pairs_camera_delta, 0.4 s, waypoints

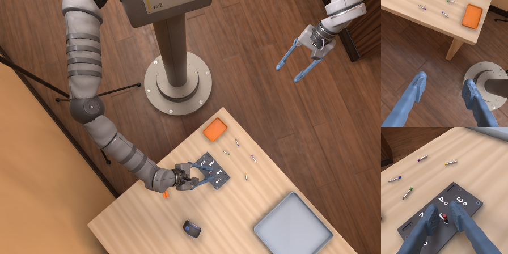R 80 195 991, 78 4 62, 7 99 -15, 18. L 353 -199 847, -25 47 85, -81 -59 9, 60. Camera 1053, 0 -15 -99

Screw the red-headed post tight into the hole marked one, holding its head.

R: position x=+0 y=-1 z=+0 rotation rx=-0.1 ry=-0.1 rz=-0.5 grip=-18 | L: position x=+0 y=+0 z=+0
